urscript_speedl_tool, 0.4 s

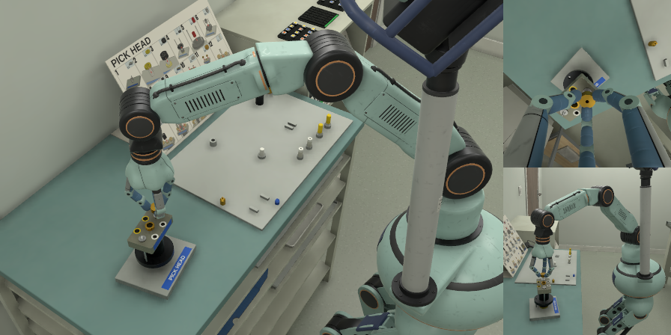R -195 869 762, 0 100 1, 100 0 -10, 19, tips 0 -18 146, 15 9 146, -15 8 146. Base. Camera 1041, 1 70 71, 100 -1 0

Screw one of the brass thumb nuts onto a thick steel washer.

speedl(in_tool([0.000, 0.001, 0.016, 0.02, 0.00, 0.00]), a=5)
rq_move(247)
set_thumb([0.000, 0.000, 0.000])
set_index([0.000, 0.000, 0.000])
set_middle([0.000, 0.000, 0.000])
set_base([0.000, 0.000, 0.000])
